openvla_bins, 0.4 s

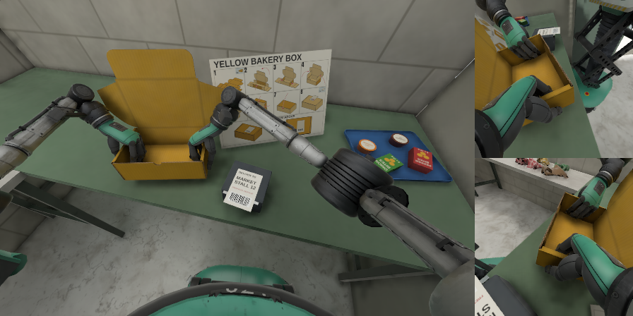R -105 23 545, 3 90 43, -100 1 4, 5, tips 18 33 126, 20 52 124, 4 53 125, -12 54 121, -28 54 109. L -342 21 547, -5 91 42, -100 -4 -3, 4, tips 17 -35 125, 22 -54 125, 4 -54 125, -12 -55 120, -29 -53 109. Base. Head 4 46. Camera 504, -1 -61 -79

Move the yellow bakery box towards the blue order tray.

122 136 142 127 128 127 1 128 128 128 128 128 128 128 128 128 128 128 128 128 128 128 122 137 142 128 127 127 0 128 128 128 128 128 128 128 128 128 128 128 128 128 128 128 128 128 128 128 128
